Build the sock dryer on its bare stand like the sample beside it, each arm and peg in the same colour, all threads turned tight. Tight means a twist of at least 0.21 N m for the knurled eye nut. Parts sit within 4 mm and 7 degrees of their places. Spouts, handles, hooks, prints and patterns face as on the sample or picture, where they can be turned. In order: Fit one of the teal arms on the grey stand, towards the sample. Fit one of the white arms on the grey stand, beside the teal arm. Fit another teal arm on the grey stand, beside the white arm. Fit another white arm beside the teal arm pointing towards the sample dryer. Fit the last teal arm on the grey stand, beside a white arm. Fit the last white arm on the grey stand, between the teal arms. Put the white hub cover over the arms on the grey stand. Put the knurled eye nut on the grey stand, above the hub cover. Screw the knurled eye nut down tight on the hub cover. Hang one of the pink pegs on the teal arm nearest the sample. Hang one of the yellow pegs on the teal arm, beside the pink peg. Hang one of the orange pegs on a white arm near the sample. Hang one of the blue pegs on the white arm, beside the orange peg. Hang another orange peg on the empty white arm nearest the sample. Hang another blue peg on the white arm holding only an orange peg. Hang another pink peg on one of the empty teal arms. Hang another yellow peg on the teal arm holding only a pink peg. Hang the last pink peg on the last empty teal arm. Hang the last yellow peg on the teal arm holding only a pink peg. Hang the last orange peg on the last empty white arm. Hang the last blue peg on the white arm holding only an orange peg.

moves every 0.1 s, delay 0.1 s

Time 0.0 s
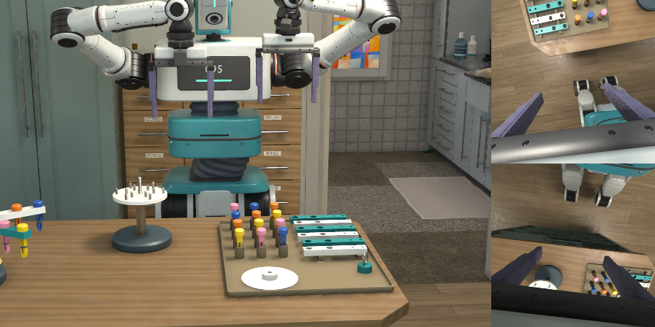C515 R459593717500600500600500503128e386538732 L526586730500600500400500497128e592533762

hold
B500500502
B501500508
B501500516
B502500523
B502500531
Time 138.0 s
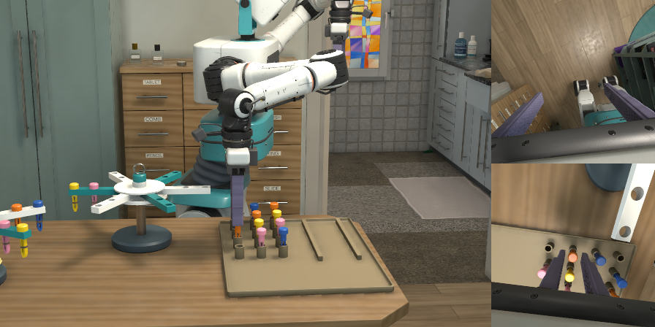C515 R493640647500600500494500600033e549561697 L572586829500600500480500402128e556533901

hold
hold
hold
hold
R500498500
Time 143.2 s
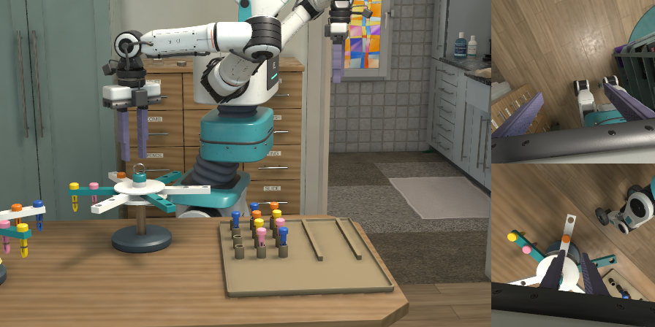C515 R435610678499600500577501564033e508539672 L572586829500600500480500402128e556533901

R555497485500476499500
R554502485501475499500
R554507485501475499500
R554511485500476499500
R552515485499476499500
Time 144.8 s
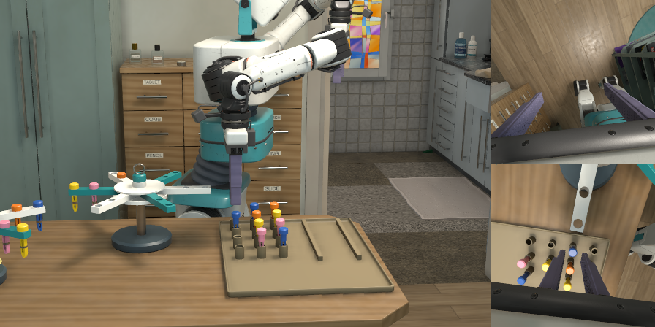C515 R492632662500600500493500600033e551549707 L572586829500600500480500402128e556533901

R500514500
R500517500
R500516500
R500512500
R500508500500500500467
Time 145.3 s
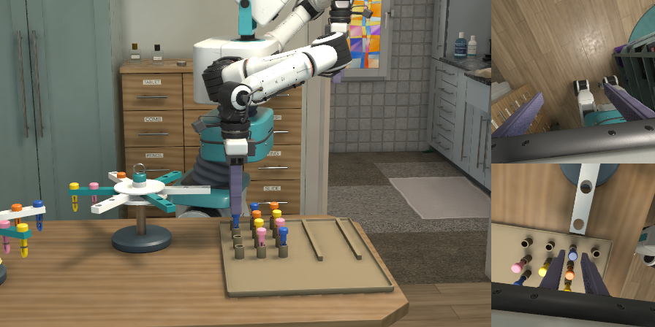C515 R492639662500600500493500600033e551552705 L572586829500600500480500402128e556533901

hold
hold
hold
R500498500
R500491500
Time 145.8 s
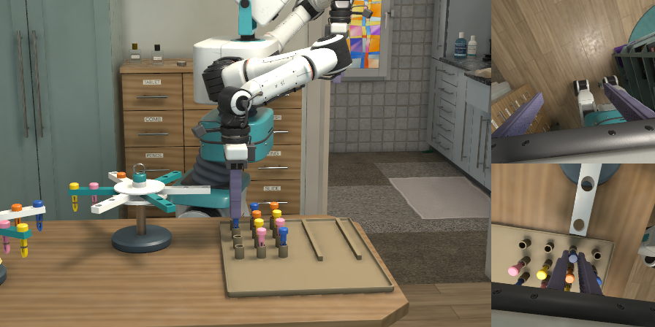C515 R492641662500600500493500600019e551553704 L572586829500600500480500402128e556533901

R500482500
R499469501500501500500
R495458502500503500500
R485454506500509500500
R474455510501516500500
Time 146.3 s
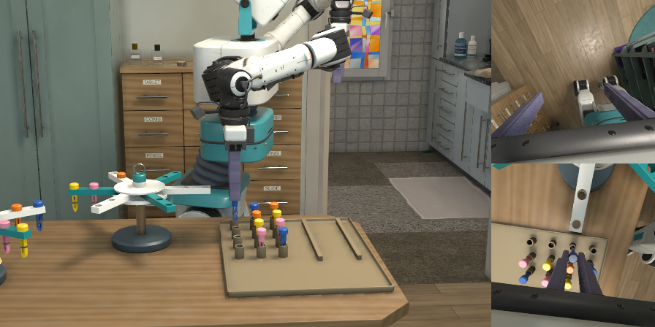C515 R491628662500600499495501600019e551547708 L572586829500600500480500402128e556533901

R465461514501520500500
R458468516501521500500e481483480
R453476518501522501500e476484475
R450481520501522501500
R449485520500522501500
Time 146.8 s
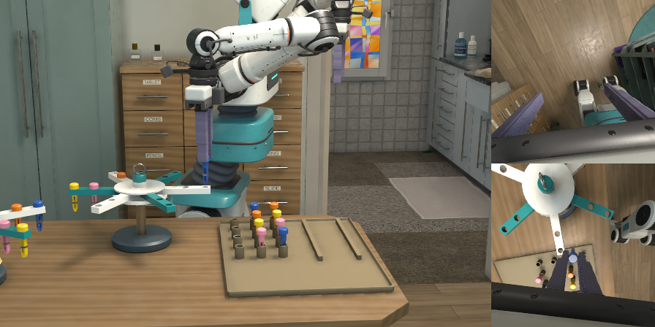C515 R472608670500600500530500595019e541537699 L572586829500600500480500402128e556533901

R448489520500522501500
R447492520501522501500
R447495520501522501500
R447498521500522501500
R448500520500521501500
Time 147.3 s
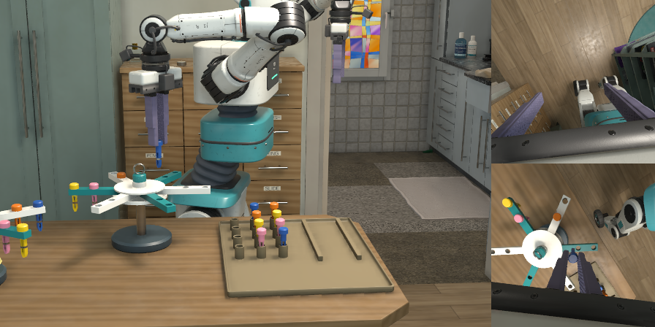C515 R444602681500600500566500575019e519532682 L572586829500600500480500402128e556533901

R452503519500518501500
R457506516500513501500
R469508511500507501500
R481508507500503501500
R491505503
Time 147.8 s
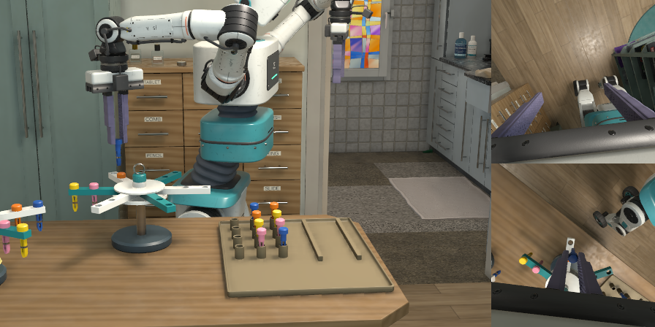C515 R420604690500600500585500553019e493533671 L572586829500600500480500402128e556533901

hold
hold
hold
hold
R500504500
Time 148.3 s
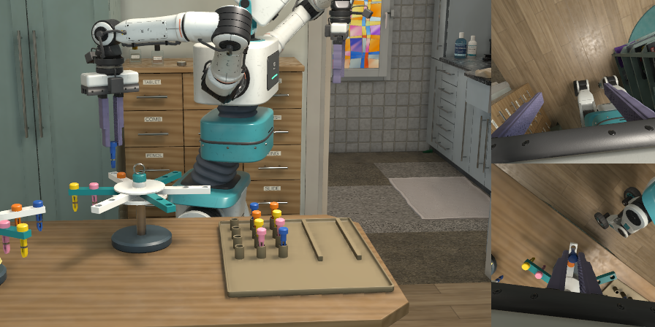C515 R418606691499600500585501552019e491534671 L572586829500600500480500402128e556533901

R500509500
R500514500
R499517500500499500500
R500520500
R500523500
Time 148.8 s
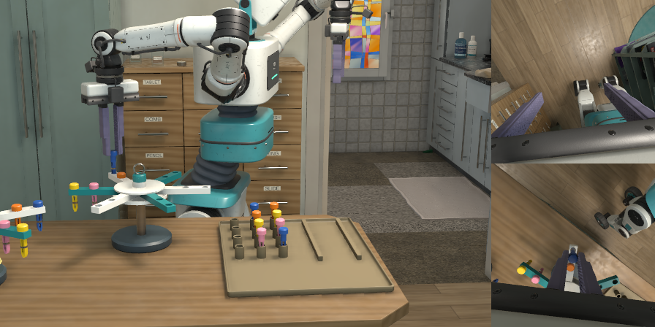C515 R418612691500600500585500553019e490535670 L572586829500600500480500402128e556533901

R500522500
R500519500
R500513500
R499507500500500500514
R500503500
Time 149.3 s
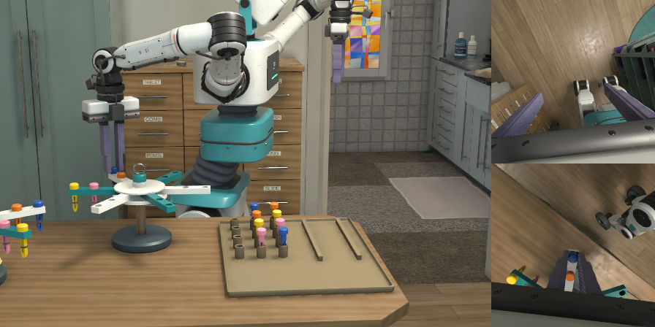C515 R418622691500600500585500553019e488537669 L572586829500600500480500402128e556533901

hold
hold
hold
hold
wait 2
R500491500
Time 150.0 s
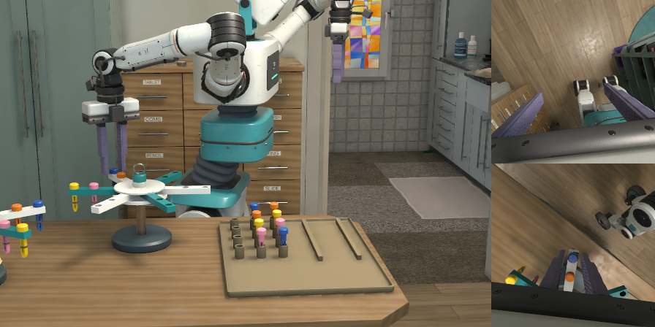C515 R418622691500600500585500553033e488537669 L572586829500600500480500402128e556533901

R502482500
R511478497500498500500
R521478493500496500500
R536482488500490500500
R549488484500484500500
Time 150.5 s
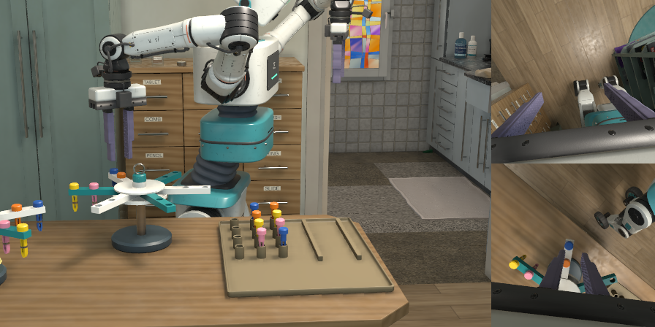C515 R424613689499600500582501557033e495534671 L572586829500600500480500402128e556533901

R555495482500481500500
R556500482500479499500
R556503482500478499500e551499536
R556505482500478499500e548502539
R556507481500479499500e542507539
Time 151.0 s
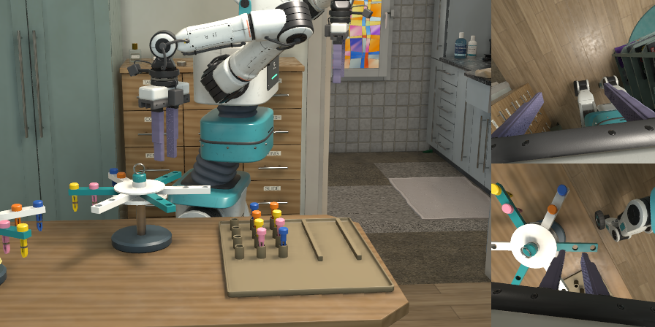C515 R454611679499600500555501583033e526532687 L572586829500600500480500402128e556533901

R555509481500479499500e537509538
R555512481500479499500e532510537
R555514481500479499500
R554517482500478498500
R553520482499479498500
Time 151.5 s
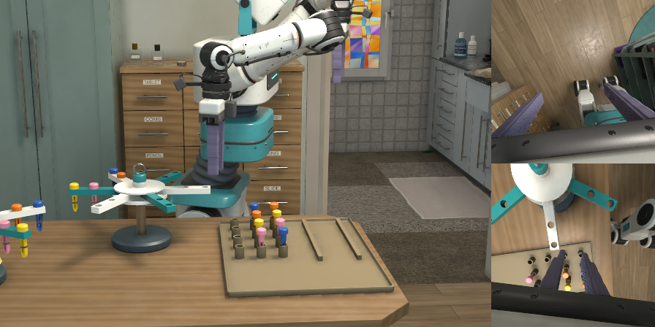C515 R484618670498600501518500598033e546538708 L572586829500600500480500402128e556533901

R547524483499483499500
R540526486499487499500
R526523490499492498500
R513518495
R505510498
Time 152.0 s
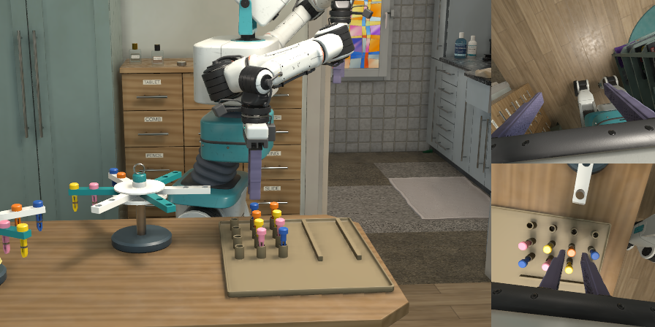C515 R504630663499600500493500600033e554547717 L572586829500600500480500402128e556533901

hold
hold
R500500499500500500500
hold
hold
R499507500
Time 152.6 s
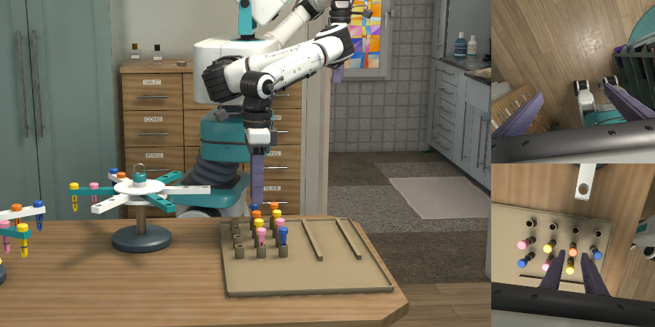C515 R505632663500600500493500600033e554548717 L572586829500600500480500402128e556533901

R499514500
R500517500
R500516500
R500512500e500502497
R500508500500500500467
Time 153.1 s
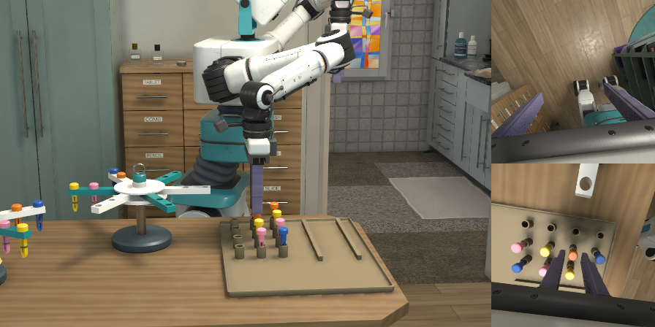C515 R504639663500600500493500600033e555551715 L572586829500600500480500402128e556533901

hold
hold
hold
hold
hold
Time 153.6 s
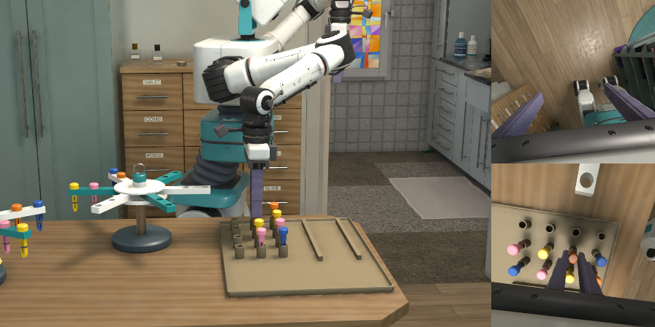C515 R504641663500600500493500600019e555551714 L572586829500600500480500402128e556533901

R500498500
R500491500
R500480500
R499465500500499500500
R496454499500496500500
R487449496500491500500
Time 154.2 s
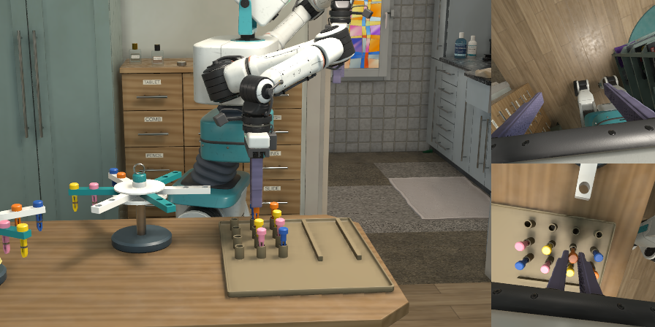C515 R504632663500600500493500600019e554547717 L572586829500600500480500402128e556533901

R477449492500485500500
R466455488501482500500e475466482
R457463486501481501500e469467475
R450473484500480501500
R447481482500480500500
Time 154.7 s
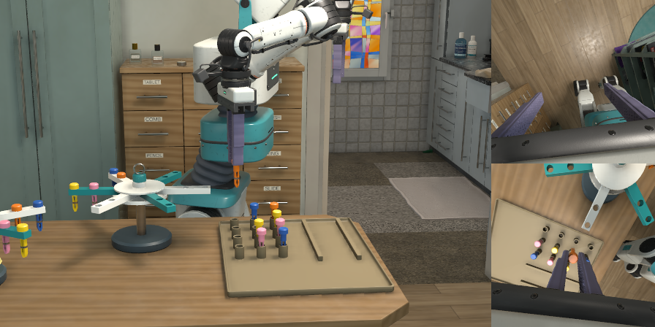C515 R490607658500600500466500594019e543530711 L572586829500600500480500402128e556533901

R445487482500480500500
R444492481499480501500
R444496481499480501500
R444500481499480501500
R444503481499480501500e447493477
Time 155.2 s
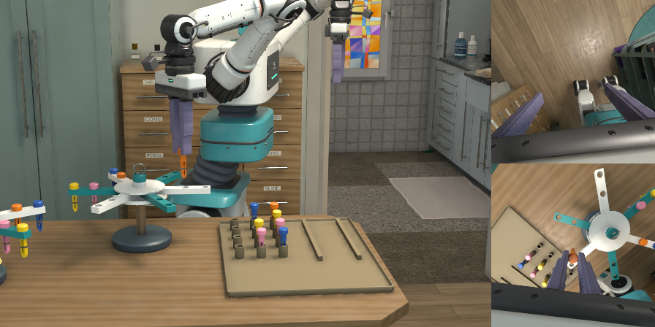C515 R460600648501600500434500575019e518519694 L572586829500600500480500402128e556533901

R445506481500481501500e448499478
R448508482500484501500e458513473
R453510484499487501500e470524469
R465509488499493501500e481525475
R478507492499497500500e488520483
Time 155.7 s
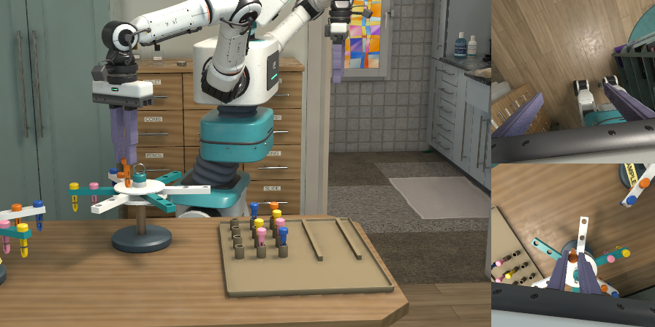C515 R431604639501600501413500550019e493523679 L572586829500600500480500402128e556533901

R490504497e496512491
Re500503498
hold
hold
hold
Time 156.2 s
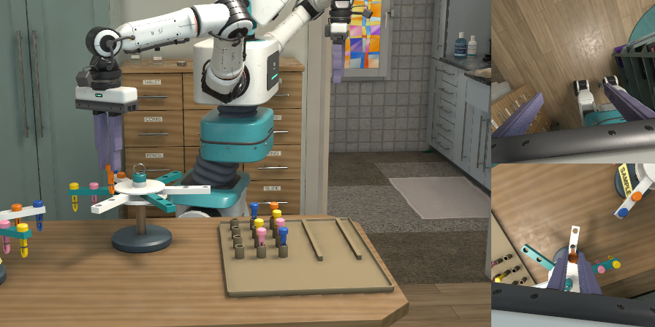C515 R426606637500600500412501547019e490529674 L572586829500600500480500402128e556533901

hold
R500504499
R500509498
R499514499
R499517499
R500520500
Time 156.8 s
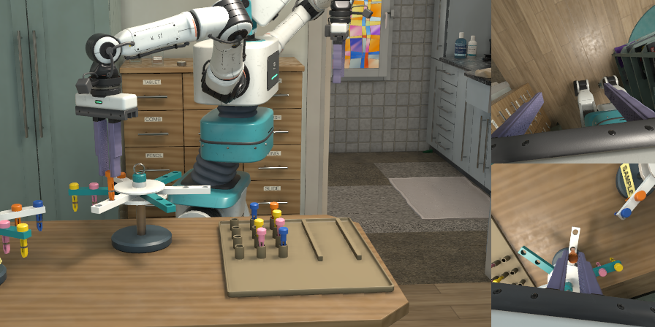C515 R425610636501600500412501547019e490530673 L572586829500600500480500402128e556533901

R500523500
R501522500
R500519500
R500513500
R500508500500500501514
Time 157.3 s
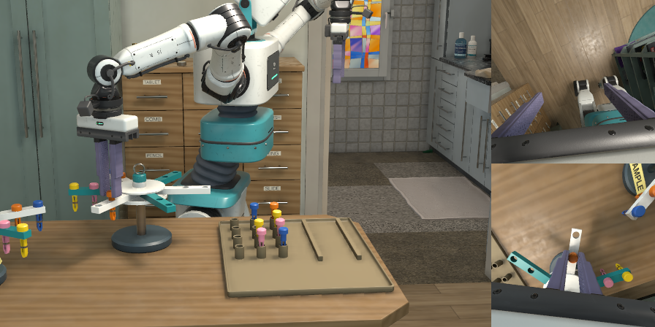C515 R425621636501600500412500547019e489533671 L572586829500600500480500402128e556533901

hold
hold
hold
hold
hold
R500491500
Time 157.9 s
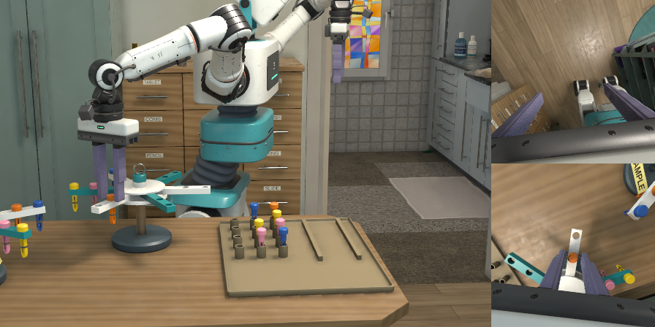C515 R425623636500600500412500547033e489534671 L572586829500600500480500402128e556533901

R502482501
R509478505500502499500
R519478510500504500500
R532482517500509500500
R544488523500515500500
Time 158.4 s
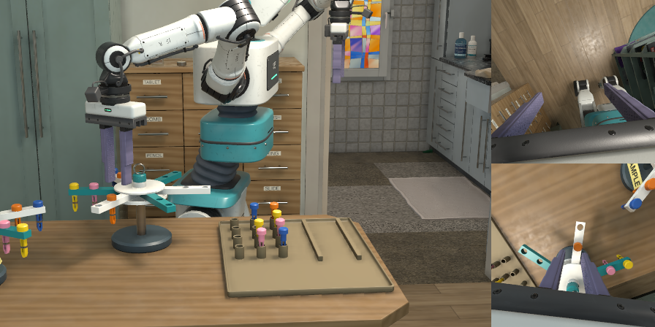C515 R431613639500600499414500551033e494530674 L572586829500600500480500402128e556533901

R549494526500518500500
R551499527501519499500
R551503527501520499500
R551506527501521499500
R551508527500521499500
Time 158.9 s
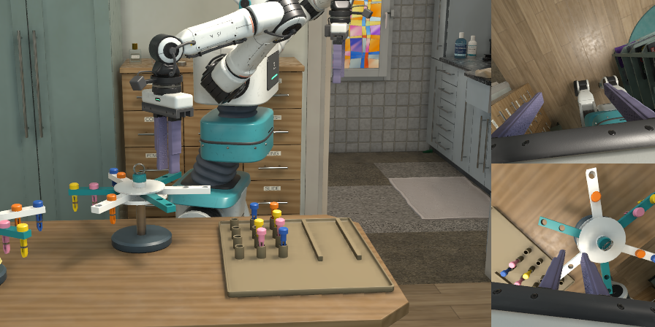C515 R458611654499600499437500578033e521527687 L572586829500600500480500402128e556533901

R551510527500520499500
R550512527501520499500
R549514526501520499500
R549518525501520499500
R547521525501519499500
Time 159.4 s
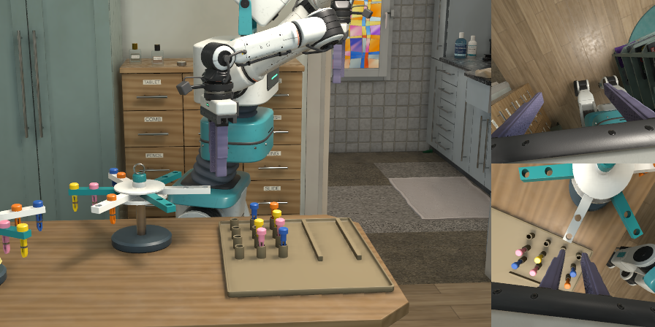C515 R485618668499600499471501596033e546537707 L572586829500600500480500402128e556533901

R542524523500516499500e523524544
R534526518500512500500
R522523511500507499500
R511518505501503499500
R503510502
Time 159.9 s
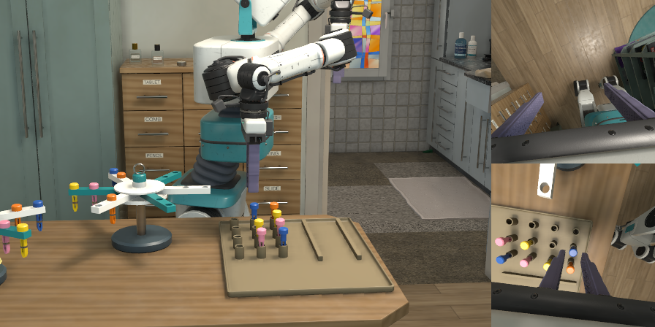C515 R503630678499600499493501600033e558551728 L572586829500600500480500402128e556533901

hold
R500500500
hold
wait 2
R500507500
R500514500
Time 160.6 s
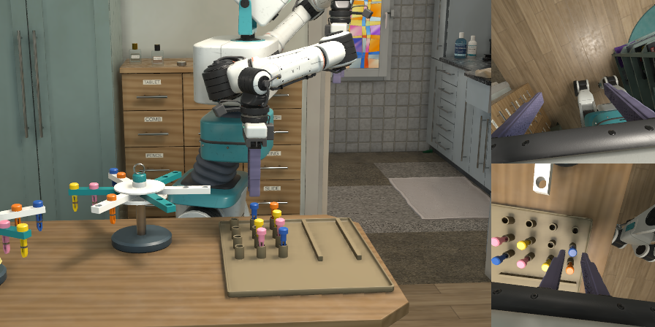C515 R503632678500600500493500600033e558552728 L572586829500600500480500402128e556533901

R500517500
R500516500
R500512500
R500508500499500500467
hold
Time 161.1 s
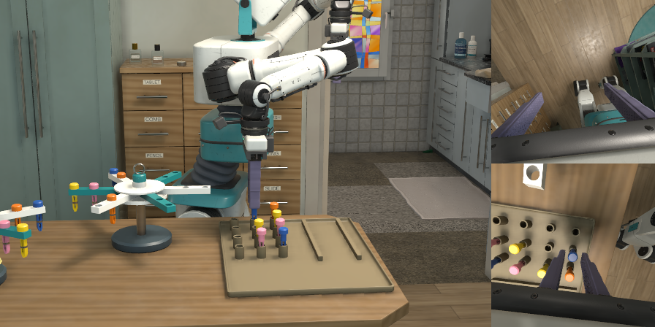C515 R503640678500600500493500600033e559557726 L572586829500600500480500402128e556533901

hold
hold
hold
hold
R500498500
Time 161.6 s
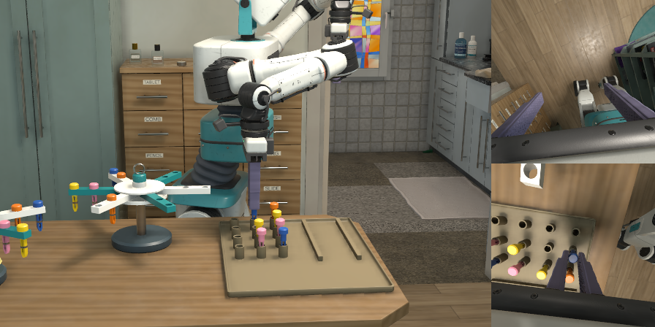C515 R503641678499600499493500600019e559557727 L572586829500600500480500402128e556533901

R500490500
R500480500
R499465499500499500500
R495453497501497500500
R487449492501492500500e487466493
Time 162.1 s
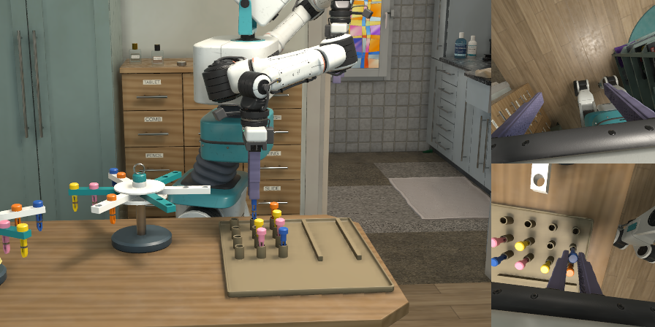C515 R503632678500600499493501600019e558552729 L572586829500600500480500402128e556533901

R478450486500488500500e482462484
R467456480500485500500
R460463475501483500500
R454472472500482501500
R451479470500482501500
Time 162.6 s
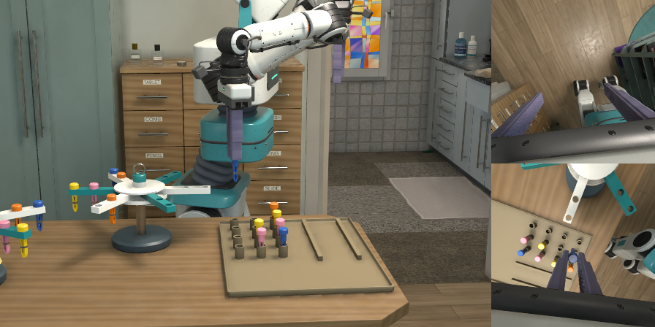C515 R490607669501600500470500595019e547533717 L572586829500600500480500402128e556533901

R450485470500482501500
R449490469499482501500
R449494468499482500500e451482467
R449496468499482500500
R449499468499482501500
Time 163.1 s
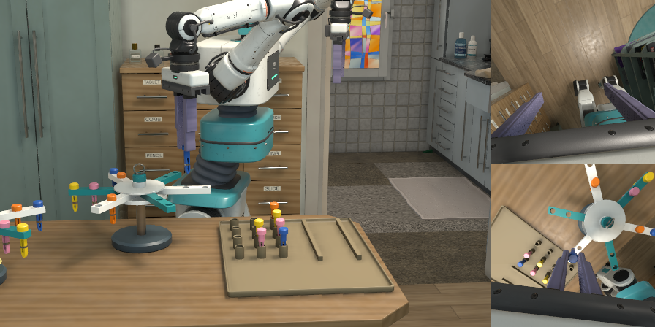C515 R463599653501600501440500580019e523520696 L572586829500600500480500402128e556533901

R449502468499483501500
R449504468499483501500
R449507468499483500500e453518470
R452510469499486500500e461531467
R458512472499490501500e467537469
